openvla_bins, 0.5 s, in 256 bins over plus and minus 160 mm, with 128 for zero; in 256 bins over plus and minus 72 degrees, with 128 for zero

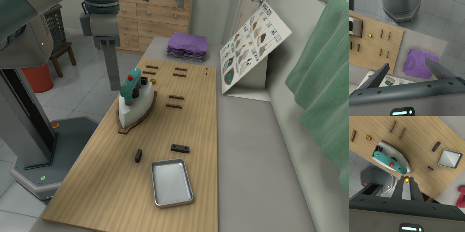R -151 -86 484, -7 74 67, 27 66 -70, 20. L 5 -483 791, -7 73 68, -28 -67 69, 128. Base. Camera 448, 6 -73 -68

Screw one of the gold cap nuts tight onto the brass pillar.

135 121 142 129 112 113 0 128 128 128 128 128 128 255 128 128 128
